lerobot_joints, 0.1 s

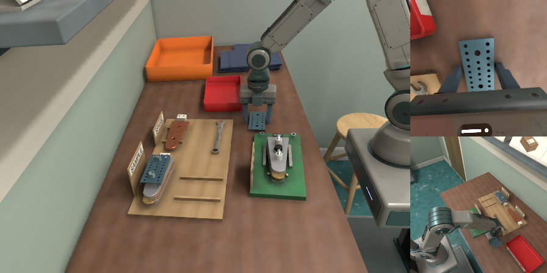R joints 38 22 25 118 -14 42 91, 469 -126 12, 0 0 -100, -100 9 0, 63. Torso joints 383. Base. Camera 525 822 617, 11 -81 -58, -99 -8 -7
{"j1.pos": 38.3, "j2.pos": 22.5, "j3.pos": 25.1, "j4.pos": 118.5, "j5.pos": -14.1, "j6.pos": 41.7, "j7.pos": 90.7, "grip.pos": 57, "t1.pos": 383.3, "forward.pos": 0.0, "left.pos": 0.0, "turn_left.pos": 0.0}

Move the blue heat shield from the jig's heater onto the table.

{"j1.pos": 38.9, "j2.pos": 20.5, "j3.pos": 25.7, "j4.pos": 118.0, "j5.pos": -12.6, "j6.pos": 43.7, "j7.pos": 89.4, "grip.pos": 58, "t1.pos": 383.2, "forward.pos": 0.0, "left.pos": 0.0, "turn_left.pos": 0.0}
